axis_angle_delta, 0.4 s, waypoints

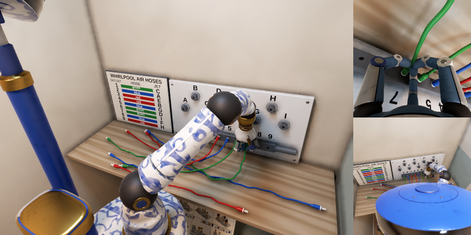R 612 -164 947, 21 2 -98, -3 100 1, 3, tips 0 -11 131, 7 6 130, -5 6 131. Base. Camera -285 -366 1655, 73 46 -50, 50 -87 -7

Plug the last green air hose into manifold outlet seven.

position: 2.5 0.1 0.0; rotation: 0.34 -0.72 0.60 0.7; gripper: 1.0; thumb: 0.0 1.8 -1.4; index: -2.1 -1.4 -2.1; middle: 1.9 -1.4 -2.3
base: 0.0 0.0 0.0
